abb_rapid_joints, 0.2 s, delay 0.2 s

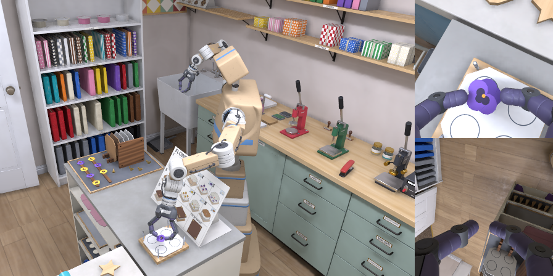R joints 160 55 -119 135 -84 23 24, 339 -355 1187, 42 -8 -91, -68 64 -37, 12, tips 0 -14 146, 0 14 146. L joints 109 84 -121 72 -63 -17 -126, 318 753 949, 16 43 -89, 93 -37 0, 33, tips 0 25 130, 0 -25 131. Torso joints 548. Base. Camera 145 1850 2031, 0 -88 -48, -100 -3 5
T_ROB_R: MoveAbsJ [160.3,55.0,-118.8,135.4,-83.9,22.6,24.0], vmax, fine, tool0;
T_ROB_R: g_MoveTo 11.8;
T_ROB_R: Set_thumb [0.0,-14.3,145.8];
T_ROB_R: Set_index [0.0,14.1,146.4];
T_ROB_L: MoveAbsJ [108.6,84.4,-120.6,71.8,-62.9,-17.2,-125.6], vmax, fine, tool0;
T_ROB_L: g_MoveTo 33.2;
T_ROB_L: Set_thumb [0.0,25.1,129.8];
T_ROB_L: Set_index [0.0,-24.7,130.9];
Set_torso [548.2];
Set_base [0.0,0.0,0.0];

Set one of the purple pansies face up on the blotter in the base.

T_ROB_R: g_MoveTo 11.9;
T_ROB_R: Set_thumb [0.0,-13.8,145.8];
T_ROB_R: Set_index [0.0,14.5,146.4];
T_ROB_L: MoveAbsJ [100.3,82.0,-123.6,69.8,-52.8,-13.9,-122.8], vmax, fine, tool0;
T_ROB_L: g_MoveTo 18.4;
T_ROB_L: Set_thumb [0.0,20.7,127.6];
T_ROB_L: Set_index [0.0,-17.5,127.6];
Set_base [-0.2,0.1,0.0];
